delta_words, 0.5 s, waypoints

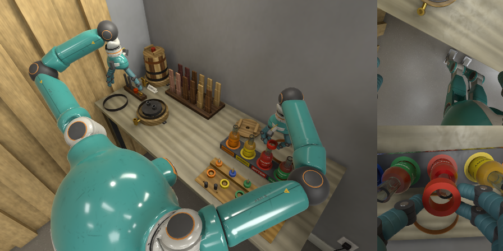R 310 705 559, -1 100 0, -72 -1 70, 32, tips 0 -24 145, 12 26 147, -12 23 146. L -307 553 789, 0 100 0, 94 0 -33, 126, tips 0 75 145, 12 -74 147, -12 -74 147. Base. Camera 1726, -4 72 69, 100 5 0

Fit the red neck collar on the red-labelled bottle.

R right 1 down 8 away 4 tipaway 1 close 15t500511497i500488497m500493498 L near 1 B501500500
